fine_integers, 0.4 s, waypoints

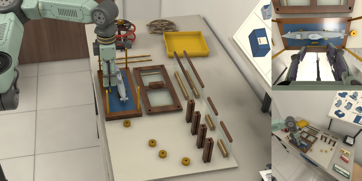R 578 148 107, 0 -1 -100, -4 -100 1, 63. Base. Camera 458 -913 891, 16 76 -62, 98 -20 0
57827,14833,10686,31354,-647,-3,6327,0,0,0

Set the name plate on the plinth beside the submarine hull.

57860,15598,6296,31447,-316,45,5383,-50,81,9
